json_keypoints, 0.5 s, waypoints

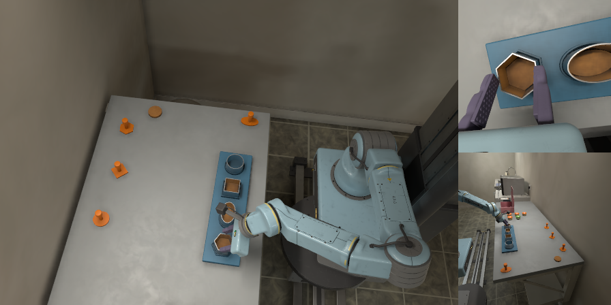R 472 263 68, 59 -3 -81, -4 -100 1, 45. Base. Camera 498 733 1276, -1 -52 -85, -99 -8 6
{"arm": {"points": [401.3, 267.1, 165.0, 472.9, 295.6, 67.3, 470.3, 230.4, 68.2]}, "base": [0.0, 0.0, 0.000]}

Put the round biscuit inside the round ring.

{"arm": {"points": [427.2, 221.6, 177.6, 499.4, 256.4, 79.9, 495.5, 177.2, 81.0]}, "base": [0.0, 0.3, 0.000]}
